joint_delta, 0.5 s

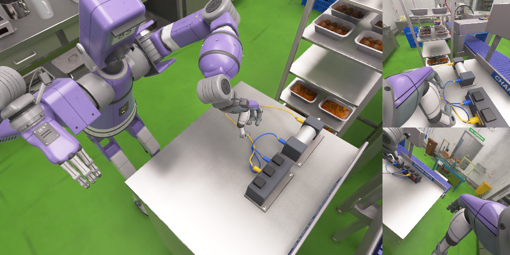R joints 52 114 24 123 -62 90 -140, 300 -294 1313, 0 0 -100, 100 0 0, 96, tips 15 -12 123, 21 106 124, 4 106 125, -13 107 122. L joints 150 23 -113 97 -90 97 -15, 553 116 1182, 46 -16 -87, -2 -98 17, 27, tips 16 -18 106, 16 -76 108, 7 -44 74, -10 -40 66. Torso joints 456. Base. Camera 703 -350 1847, -38 44 -81, 79 62 -3

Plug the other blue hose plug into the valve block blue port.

done
